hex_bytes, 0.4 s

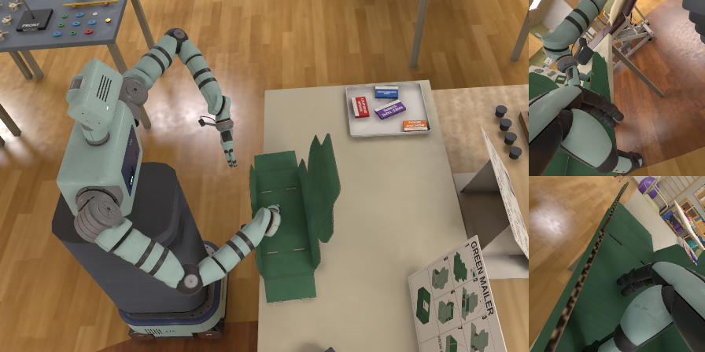R -131 1503 896, 1 100 1, 19 -1 98, 80, tips 13 -6 103, 18 89 104, 3 83 106. L -280 1443 1141, 3 99 -14, -27 14 95, 44, tips 12 -11 105, 18 -67 105, 4 -67 105. Base. Camera 1519, -9 80 59, 99 11 0

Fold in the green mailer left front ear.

9296047CA81F80C5A10008037D780680080080080586F7FC80480080580080080074B800800800800800800800800800800800800
